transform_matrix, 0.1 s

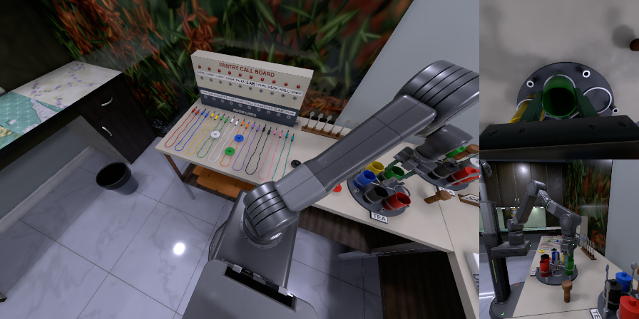R 486 -492 74, 0 0 -100, -59 -81 0, 52. Base. Camera -102 24 699, 53 21 -82, 37 -93 0
matrix: 0.811 -0.585 0.002 0.486 -0.585 -0.811 0.002 -0.492 0.001 -0.003 -1.000 0.074; gripper: 0.052
base: 0.000 0.000 0.000

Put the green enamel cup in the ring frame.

matrix: 0.811 -0.585 0.002 0.486 -0.585 -0.811 0.000 -0.491 0.002 -0.001 -1.000 0.073; gripper: 0.064
